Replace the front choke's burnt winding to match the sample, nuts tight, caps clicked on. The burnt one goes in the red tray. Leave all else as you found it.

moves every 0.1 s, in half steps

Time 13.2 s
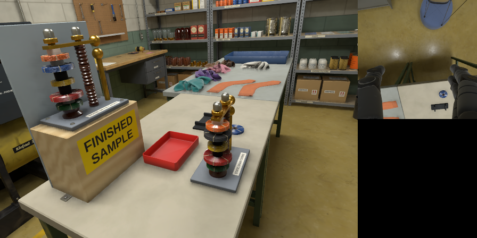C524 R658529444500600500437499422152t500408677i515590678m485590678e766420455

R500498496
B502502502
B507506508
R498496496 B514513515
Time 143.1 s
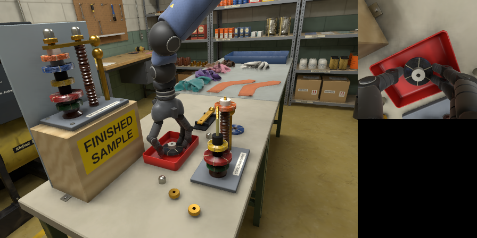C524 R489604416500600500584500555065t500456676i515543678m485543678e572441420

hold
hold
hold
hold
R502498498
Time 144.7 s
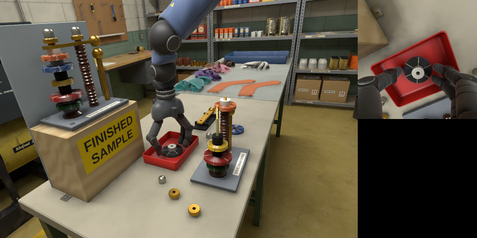C524 R489601416500600500584500555075t500450676i515548678m485548678e573441420

R506436498
R520438507500504500500m500503500
R541448517500510500500t500499500i500502500m500502500
R564464532500516500500
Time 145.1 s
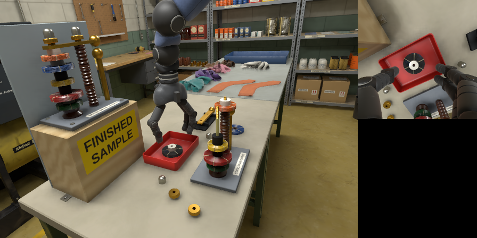C524 R493589418499600500586501552087t500444676i515554678m485554678e583434421

R581474543500518498500
R591482546500520498500
R593486546500522498500
R595492546500522498500
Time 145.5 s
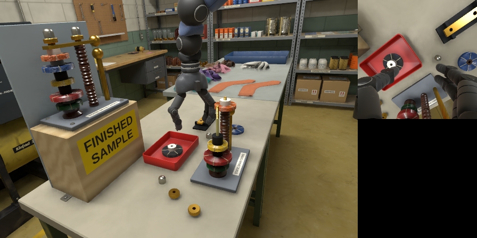C524 R511586428499600500592501538088t500444676i515554678m485554678e603434428

R593496546502522498500
R593500548502522498500
R593504548500522498500
R595508548500522498500
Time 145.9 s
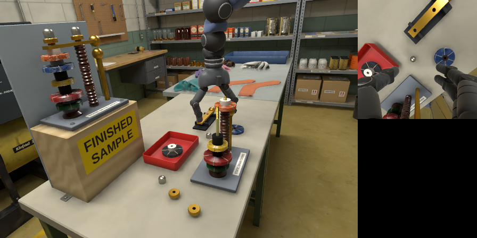C524 R531586439499600500597501523088t500444676i515554678m485554678e623436432

R591512546502522498500
R581520541502518498500
R566526534502516498500
R543526519
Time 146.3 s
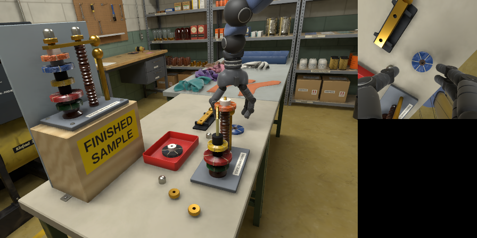C524 R549591449499600500600501508088t500444676i515554678m485554678e635436432

R523520509500504500500
R508510501
hold
hold
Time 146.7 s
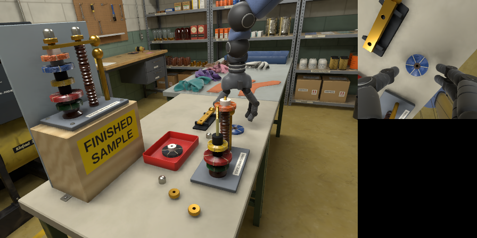C524 R551594450499600500600501506088t500444676i515554678m485554678e637438433

hold
hold
R500506498
R498518498
R498532500502500498500
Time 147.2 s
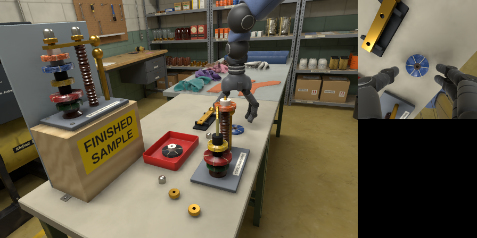C524 R551595450499600500600501506088t500444676i515554678m485554678e636440434

R500538500
R500532496
R502520496
R502512496
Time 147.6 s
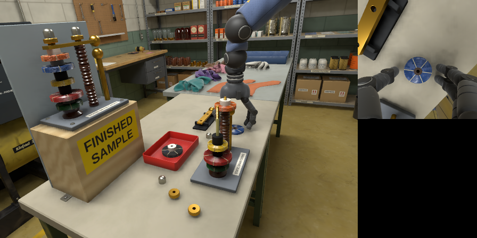C524 R551604450500600500600499506088t500444676i515554678m485554678e633445437

R502508498
R502504498
hold
hold
Rt500505500i500495500m500495500
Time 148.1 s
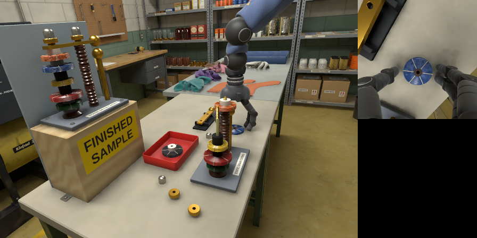C524 R551605450500600500600500506088t500444676i515554678m485555678e633446437

hold
Rt500505500i500495500m500495500
Rt500505500i500495500m500495500
Rt500505500i500495500m500495500
Rt500505500i500495500m500495500
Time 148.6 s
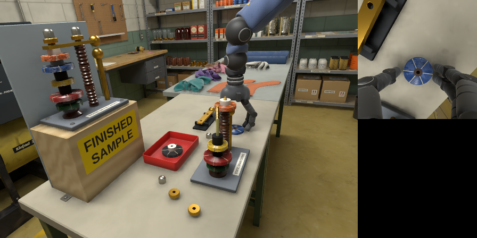C524 R551605450500600500600500506076t500450676i515548678m485549678e633446437

Rt500505500i500495500m500495500
Rt500505500i500495500m500495500
Rt500505500i500495500m500495500
Rt500505500i500501500m500495500
Rt500501500i500499500m500499500
Rt500505500i500496500m500497500
Rt500509499i500492499m500494499
Rt500511498i500492499m500493499
Rt500511498i500491499m500492499
hold
Rm500492499
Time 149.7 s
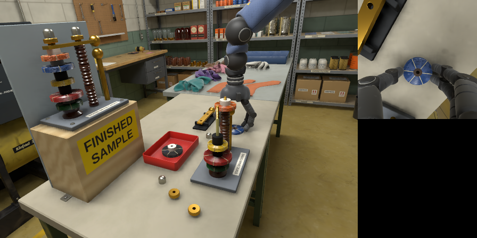C524 R551605450500600500600500506065t500455676i515543678m485543678e633446437

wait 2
R502494498
R502488498
R502476498
R502460496
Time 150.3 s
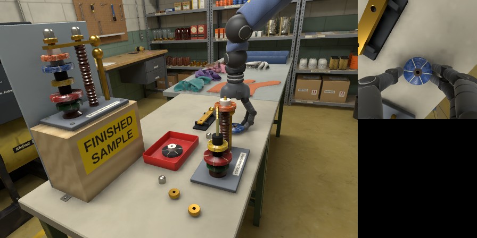C524 R551603450500600501600500506065t500455676i515543678m485543678e633445436

R502438496
R500418494500502500500
R495404486500504500500
R492400474500506500500
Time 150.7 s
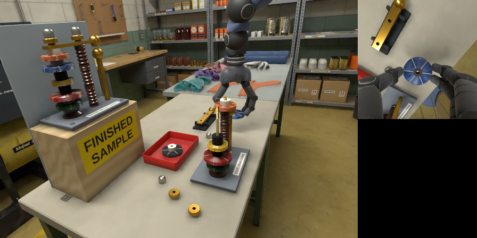C524 R550585448500600501600500504065t500455676i515543678m485543678e637434431

R487404461498508500500e510452469
R481408451498510500500
R478416443500512500500
R476420437500512500500
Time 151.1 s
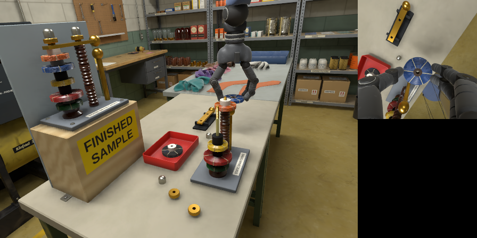C524 R546566437500600501600500496065t500455676i515543678m485543678e640423424

R473426430498514500500
R471434426498516500500
R471440424498516500500
R469442420498516500500
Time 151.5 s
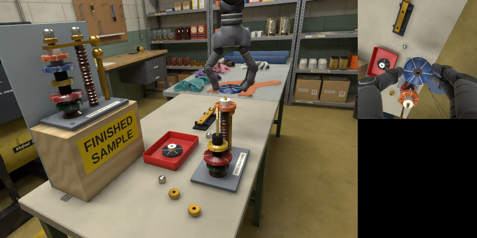C524 R539552422499600501599501485065t500455676i515543678m485543678e640417419

R468446414498518500500e475478486
R468454414498518500500e469478484
R466458412500518500500e465484488
R466466410498518500500e461490490
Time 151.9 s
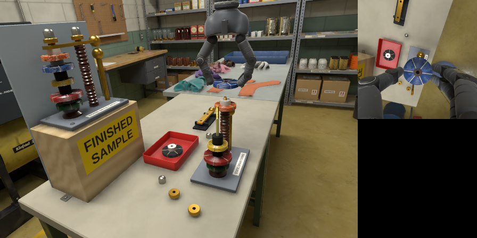C524 R532543403500600501596500471065t500455676i515543678m485543678e634411415

R464474408498518500500e457490491
R464484408498520500500e449492491
R469504418498518500500e448500497
R476520431498514502500e450508505
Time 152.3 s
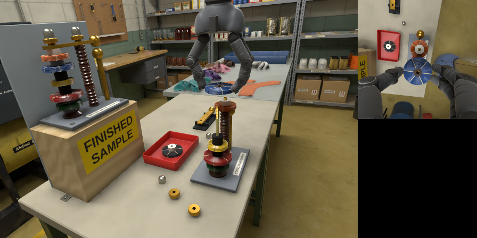C524 R525543385501600501591500458065t500455676i515543678m485543678e623408411

R485528459498508502500e465516510
R495522484
R502512496
hold
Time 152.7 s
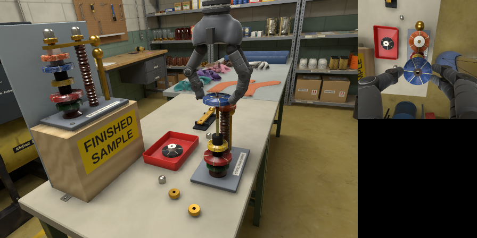C524 R523547382500600501590500456065t500455676i515543678m485543678e617409412

hold
hold
R500502496
R500510498
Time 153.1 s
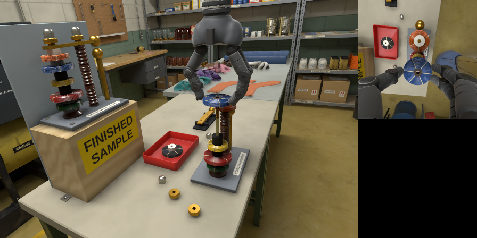C524 R523548381500600500590500456065t500455676i515543678m485543678e617410412

R502512500
R502510500
R502508498
R502506496
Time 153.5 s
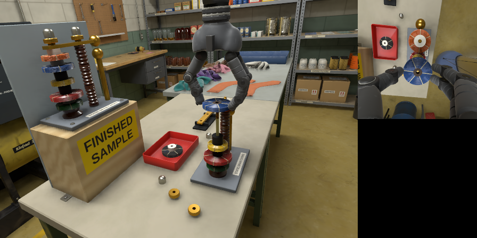C524 R523551382500600500590500456065t500455676i515543678m485543678e616411414

R502502496
hold
hold
R502506498
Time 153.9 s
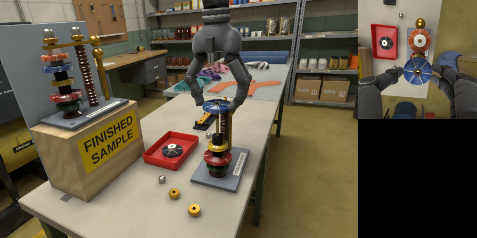C524 R523552382500600500590500456065t500455676i515543678m485543678e615412414

R502516498
R502528498
R502538498
R502548498
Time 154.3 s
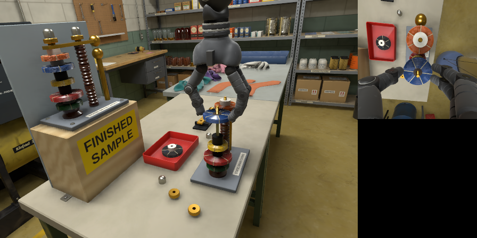C524 R523560382500600500590500456065t500455676i515543678m485543678e611415416

R502550498
R502546496
R502538496
R502526498
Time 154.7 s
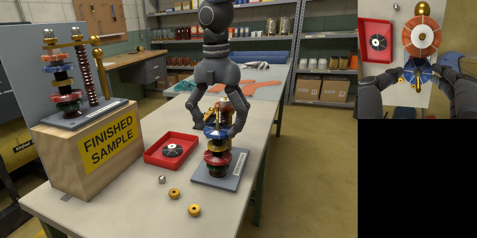C524 R523570382500600500590500456065t500455676i515543678m485543678e606420419

R502514498
hold
hold
R502498498
R502498498
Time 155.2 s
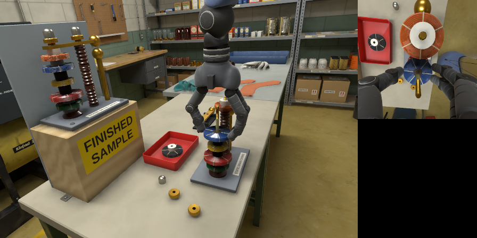C524 R523571382500600500590500456065t500455676i515543678m485543678e605421420

Rt500508499i500493499m500494499
Rt500503500i500498500m500498500
Rt500499500i500501500m500501500
R502496498t500498500i500502500m500502500
R502494498t500497500i500503500m500503500
R502484496t500496500i500504500m500504500
R502468496t500495500i500505500m500505500
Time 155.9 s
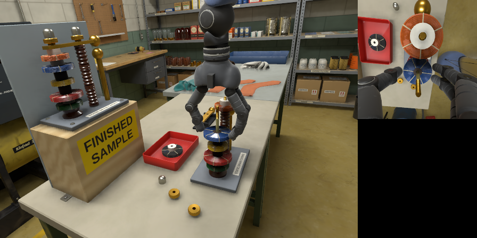C524 R523570382500600500590500456072t500451676i515546678m485546678e606421419

R502440498t500497500
R504418498
R504412496e539462477
R500420498e533464476
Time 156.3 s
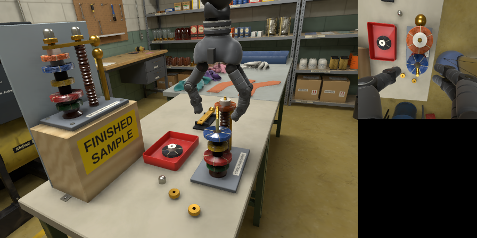C524 R523555381499600500590501456078t500449676i515550678m485549678e614413415

R489442509
R475464524
R455482545
R438496562
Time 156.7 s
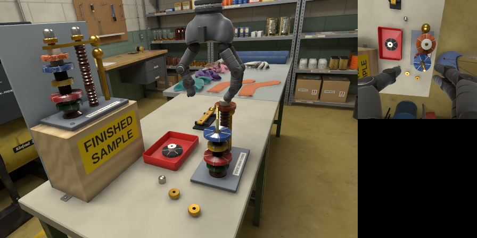C524 R518546387500600500590500456078t500449676i515550678m485549678e614410412

R428514571
R428526571
R434540566
R438552562
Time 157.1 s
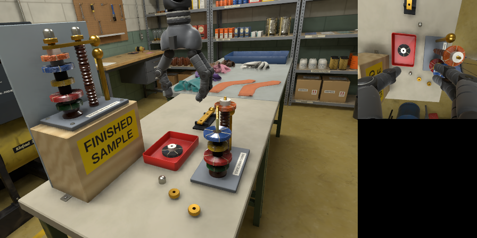C524 R502552403501600499590499457078t500449676i515550678m485549678e601414413

R444566558
R453580549
R464592536
R476600526
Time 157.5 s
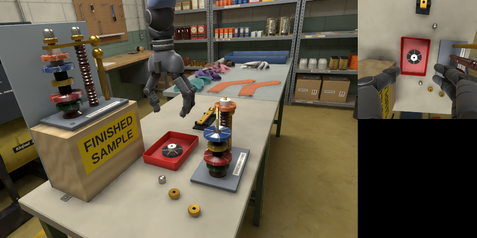C524 R490569414501600500590499457078t500449676i515550678m485550678e586424415

R489594513
R498586504
R502562498
R502538496
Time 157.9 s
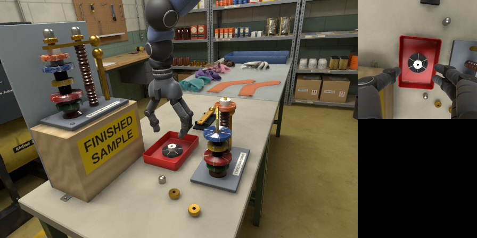C524 R488588416501600500590499456078t500449676i515550678m485550678e578433418

R502514496
R504502498
hold
hold
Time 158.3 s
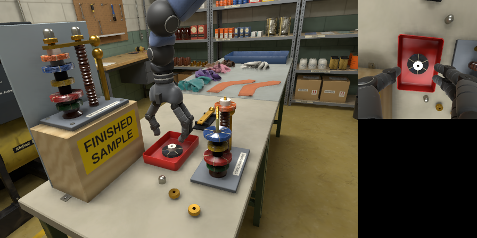C524 R489590416500600500590500456078t500449676i515550678m485550678e577435419

R502502498t500504500i500496500m500496500
R502508498t500512500i500488500m500488500
R502512498t500512500i500488500
R502512498t500512500i500488500m500488500
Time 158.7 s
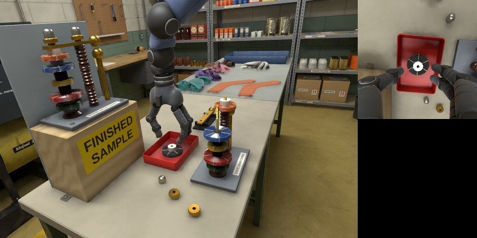C524 R488592416500600500590500456060t500458677i515541678m485541678e576436420

R502512498500502500500t500511500i500489500m500489500
R502512498t500503500i500498500m500498500
R502512500500500500500t500502500i500498500m500498500
R502512500t500502500i500498500m500499500
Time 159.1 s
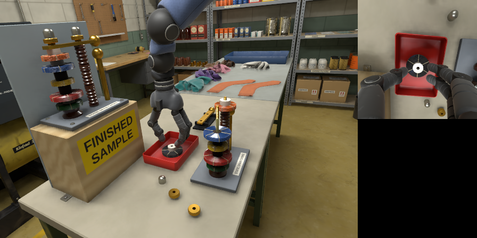C524 R488595416500600500590500456045t500466677i515533678m485533678e575438420

R502512498t500507499i500495499m500495500
R502512498t500501500i500499500m500500501
R502512498t500504499i500497499m500497499
R502512498t500499500i500499500m500499500
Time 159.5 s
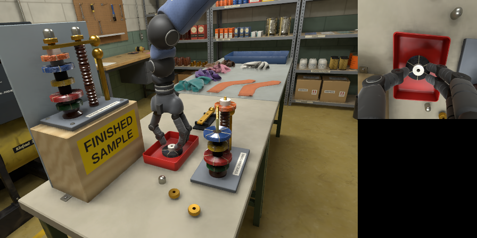C524 R488599416500600500590500456039t500469676i515531678m485531678e573440420

R502510498t500503500i500498500m500497500
R502508498t500506498i500496499m500495499
R502504496t500499500i500500501m500499500
Rt500497501m500501501
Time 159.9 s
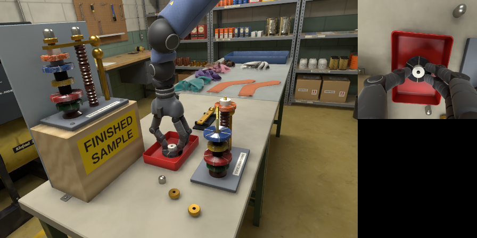C524 R488601416500600500590500456032t500473675i515528677m485527677e573441421

Ri500502501
Rm500503501
Rt500503500i500497500m500497500
Rt500504500i500495500m500496500
R504500498t500505500
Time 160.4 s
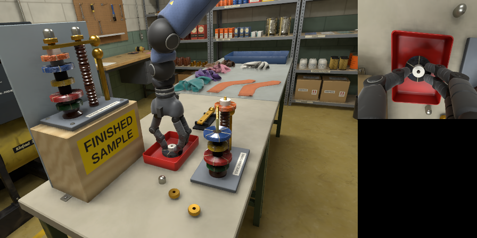C524 R488601416500600500590500456032t500472676i515526678m485526678e573441421

Rt500504500i500495500m500496500
Rt500504500i500495500m500496500
Rt500504500i500495500m500496500
Rt500504500i500495500m500496500
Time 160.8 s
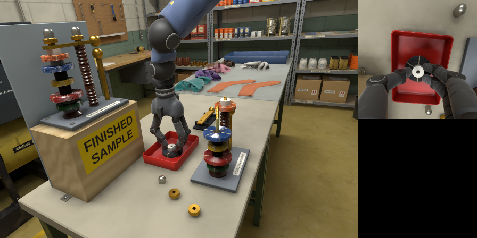C524 R488601416500600500590500456023t500476676i515521678m485522678e573441421

Rt500504500i500495500m500496500
Rt500499500i500501500m500496500
Rt500499500i500501500m500496500
Rt500503499i500497499m500499500
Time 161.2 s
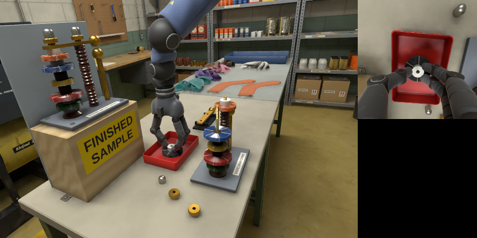C524 R488601416500600500590500456020t500476677i515520678m485519678e573441421

Rt500507498i500494498m500498499
Rt500511497i500491498m500495498
Rm500494498
Ri500492498m500494498
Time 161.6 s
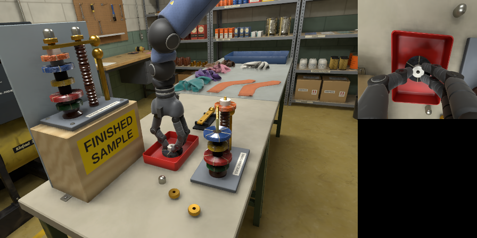C524 R488601416500600500590500456017t500478676i515519678m485518678e573441421

hold
hold
R502496498
R502488498
R502476498
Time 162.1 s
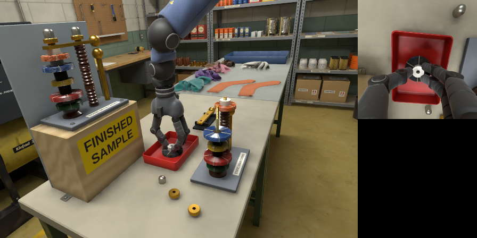C524 R488601416500600500590500456017t500478676i515519678m485518678e573441421

R504460498
R506434496
R509414491
R517404481
